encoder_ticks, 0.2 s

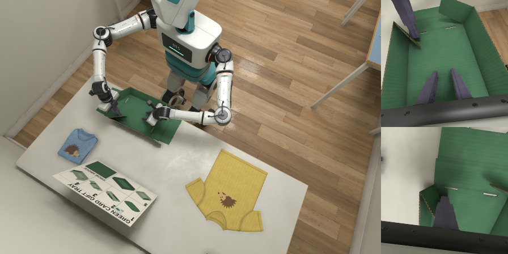R joints 92 26 -101 70 -80 74 121, 575 -130 34, 4 15 -99, -98 -19 -7, 0. L joints 76 38 -90 101 -88 47 -24, 476 2 20, 10 -61 -79, -99 -16 0, 35. Torso joints 280. Base. Camera 748 524 1196, -30 -20 -93, -60 80 3
3096,2343,902,2843,1143,2889,3422,0,2912,2481,1020,3194,1042,2584,1780,35,280,0,0,2048

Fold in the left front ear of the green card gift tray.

3090,2386,898,2870,1132,2876,3406,0,2902,2477,1012,3186,1034,2578,1779,35,287,0,0,2048
